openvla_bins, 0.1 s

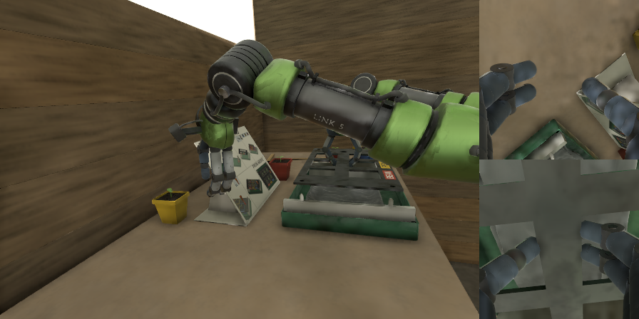R 334 7 858, 11 97 21, 92 -2 -39, 32, tips 0 -24 145, 12 25 146, -12 25 146. L -57 42 531, -12 87 47, -45 -48 75, 41, tips 0 29 145, 12 -28 147, -12 -28 147. Base. Camera 356, -9 -97 -22

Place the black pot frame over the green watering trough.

128 131 129 128 129 126 35 128 128 128 128 128 128 128 128 128 128 128 128 128 128 128 82 128 128 128 128 128 128 128 128 128 128 128 128
